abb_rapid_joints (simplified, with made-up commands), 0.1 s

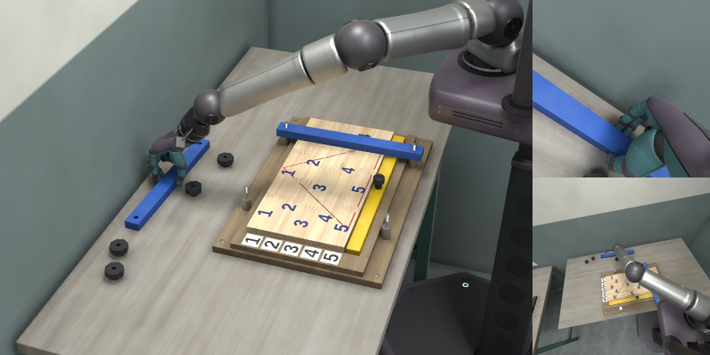R joints -58 85 -45 47 34 28 29, 645 442 10, 0 0 -100, 99 12 0, 31, tips 16 23 125, 22 69 126, 4 69 126, -10 40 66, -21 39 59. Torso joints 785. Base. Camera -345 1691 1148, 41 -70 -59, -87 -49 -2
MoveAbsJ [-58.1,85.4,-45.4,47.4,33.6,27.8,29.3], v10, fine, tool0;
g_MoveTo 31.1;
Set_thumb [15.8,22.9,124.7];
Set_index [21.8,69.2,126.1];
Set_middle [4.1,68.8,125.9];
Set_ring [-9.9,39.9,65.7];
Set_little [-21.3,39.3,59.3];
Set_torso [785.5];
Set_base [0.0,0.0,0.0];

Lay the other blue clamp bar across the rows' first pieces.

MoveAbsJ [-58.0,85.4,-45.4,47.4,33.6,27.9,29.4], v10, fine, tool0;
g_MoveTo 14.6;
Set_thumb [17.8,37.9,123.7];
Set_index [20.8,60.2,125.1];
Set_middle [4.1,62.8,124.9];
Set_ring [-10.0,40.1,65.8];
Set_little [-21.1,39.6,59.5];
